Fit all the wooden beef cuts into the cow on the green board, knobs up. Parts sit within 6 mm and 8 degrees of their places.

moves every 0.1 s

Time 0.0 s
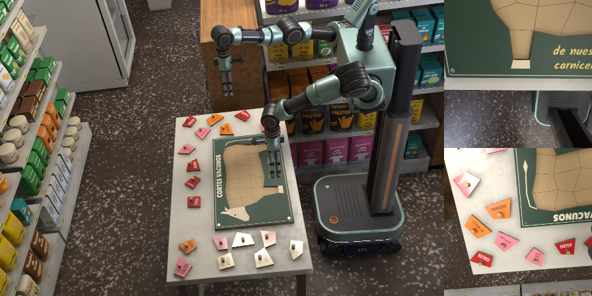C545 R470809651500600500500500400126t500425646i512574647m488574647e541772682 L512842562500600500500500600126t500575645i512426647m488426647e579741551

R503500502 L501499501
R503500502
hold
hold
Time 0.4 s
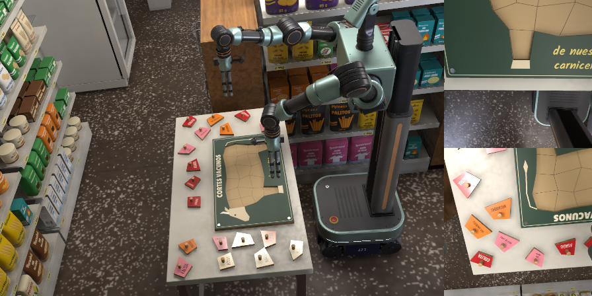C545 R470809651500600500500500400126t500425646i512574647m488574647e541772682 L512842562500600500500500600126t500575645i512426647m488426647e579741551

hold
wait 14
B501503502
B505511508
B510522517
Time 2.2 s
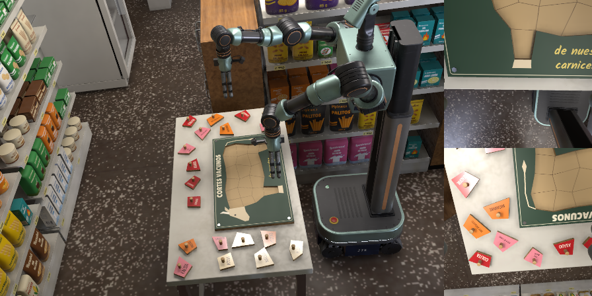C545 R470809649500600500500500400126t500425646i512574647m488574647e540772680 L513841561500600500499500600126t500575645i512426647m488426647e579741548

B515534525
B519543532
B522551537
B523556542
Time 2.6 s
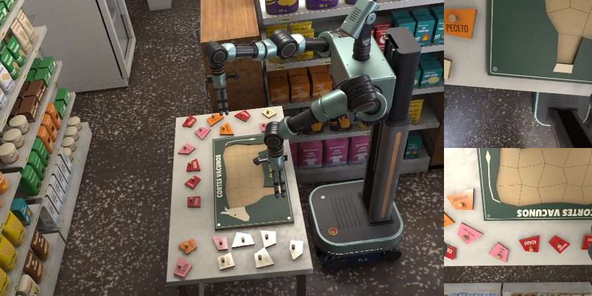C545 R463810617501600500509500400126t500425646i512574647m488574647e531772655 L513842533500600500491500600126t500575645i512426647m488426647e581741528

B525561545
B525562546
B525560544
B524559544
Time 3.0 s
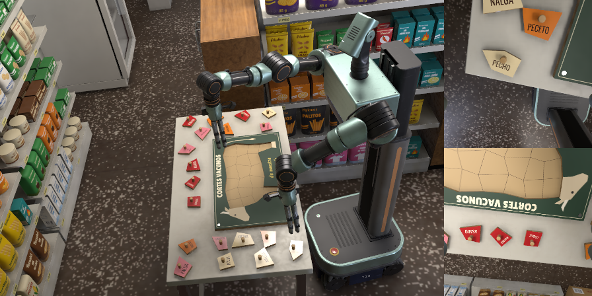C545 R460809570500600500522500403126t500425646i512574647m488574647e522772617 L521842493500600501478499597126t500575645i512426647m488426647e589741497

B522554540
B519545534
L502497504 B516536528
B512526521
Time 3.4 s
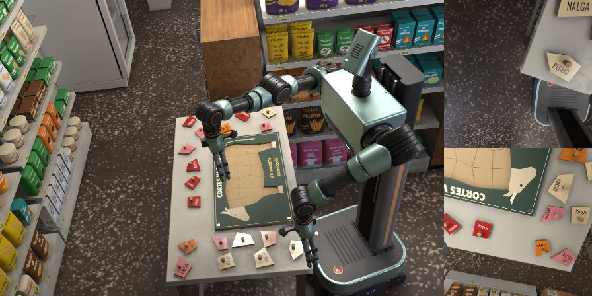C545 R461809532500600501532501405126t500425646i512574647m488574647e518772586 L530842462500600501468499595126t500575645i512426647m488426647e597741474

B506515511
hold
hold
hold
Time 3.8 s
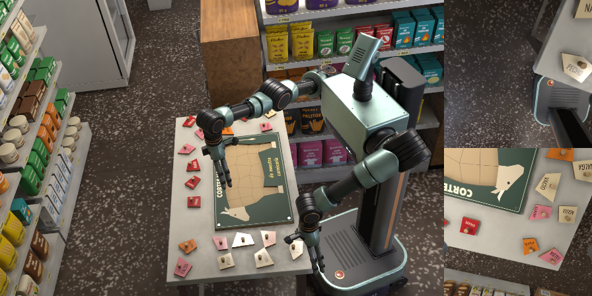C545 R462809526500600500534500406126t500425646i512574647m488574647e518772580 L532842458500600500466499594126t500575645i512426647m488426647e599740470

hold
hold
hold
hold
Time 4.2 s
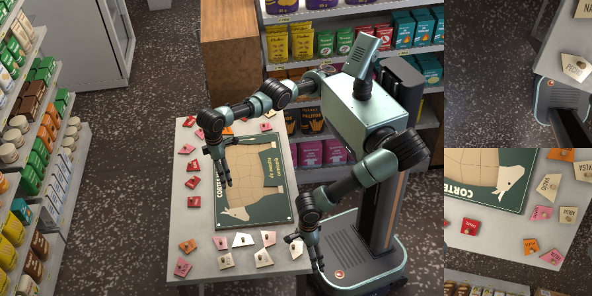C545 R462810526500600500534500406126t500425646i512574647m488574647e518772580 L532842457500600501466499594126t500575645i512426647m488426647e599741470

hold
hold
hold
hold
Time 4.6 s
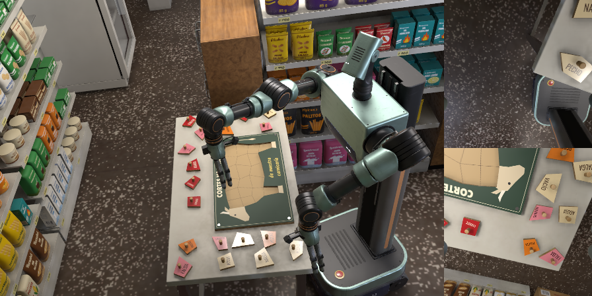C545 R462809526500600500534500406126t500425646i512574647m488574647e518772580 L532842458500600500466500594126t500575645i512426647m488426647e599741470

R502498502e499501500 L501498500
R502494502e499497500 L501494501e497495500
R502489503e499492500 L501488502e497490500
R502485503e499487500 L501484502e497485501
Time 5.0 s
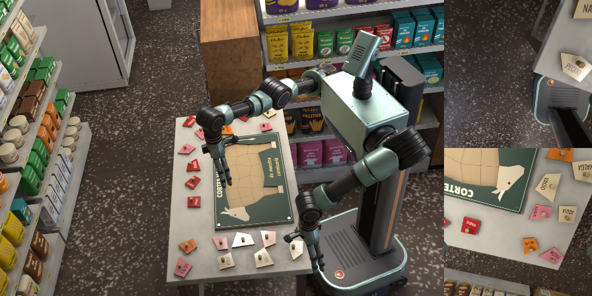C545 R462807526500600500534500406126t500425646i512574647m488574647e518770580 L532840457500600500466499594126t500575645i512426647m488426647e599739470

R502481503e499483500 L501480502e497482500
R502477503e498483499 L501476501e497478501
R502473503e497485499 L501472501e498476502
R502472503e497485499 L501471501e499476502
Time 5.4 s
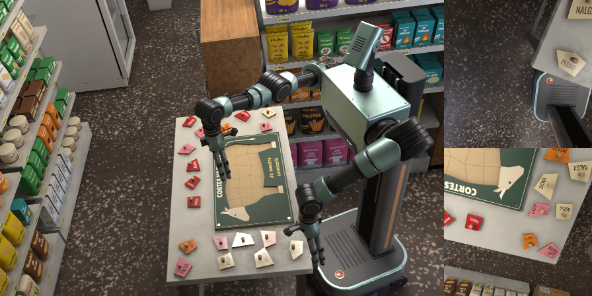C545 R462797526500600500534500406126t500425646i512574647m488574647e517762580 L532830458500600500466500594126t500575645i512426647m488426647e600730470

R502474503e498481500 L501473502e498476502
R501476503e499478500 L500475502e497477501
R502477503e500478500 L501476502e497478501
R502476503e500478500 L501476501e497478500
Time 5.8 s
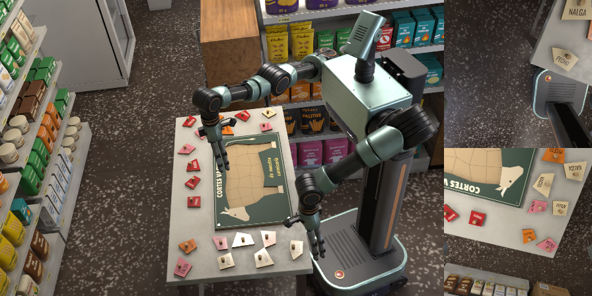C545 R462787526500600500534500406126t500425646i512574647m488574647e517753579 L532820458500600500466500594126t500575645i512426647m488426647e600719470

R502476502e500477500 L501476501e497478500
R502477503e500478500 L501476501e497478500
R502476503e500477500 L501475502e497477501
R501476503e500477500 L501475502e497477501
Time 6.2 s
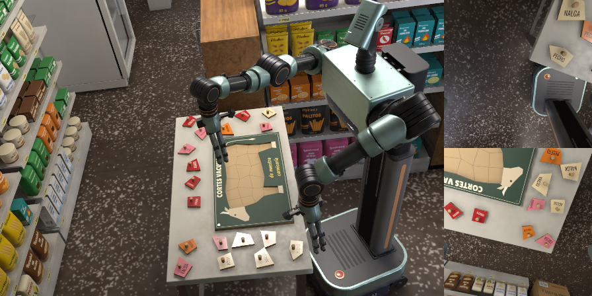C545 R462778526500600500534500406126t500425646i512574647m488574647e517743579 L532811457500600500466500594126t500575645i512426647m488426647e600709470

R502477503e500478500 L501476502e497478501
R502476503e500478500 L501475501e497477501
R502477503e500478500 L501476501e497478500
R502475503e499477500 L501474501e497477501
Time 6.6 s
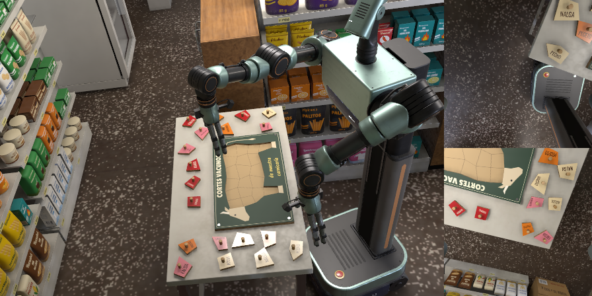C545 R462767526500600500534500406126t500425646i512574647m488574647e517733579 L532800458500600500466500594126t500575645i512426647m488426647e600700470

R502475503e500477500 L501475502e497477501
R502476503e500478500 L501476502e497477501
R502477503e500478500 L501476502e496477501
R502476503e499478500 L501474501e497477501
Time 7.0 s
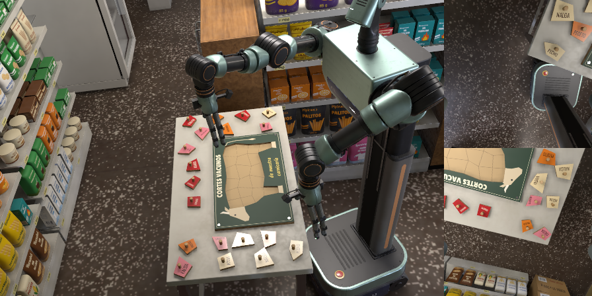C545 R462757526500600500534500406126t500425646i512574647m488574647e517723579 L532790458500600500466500594126t500575645i512426647m488426647e600690470

R502477503e499478500 L501475501e497478501
R502476503e500477500 L501476502e497477501
R502476503e500477500 L501476502e496477500
R502479503e500476500 L501479502e495478500
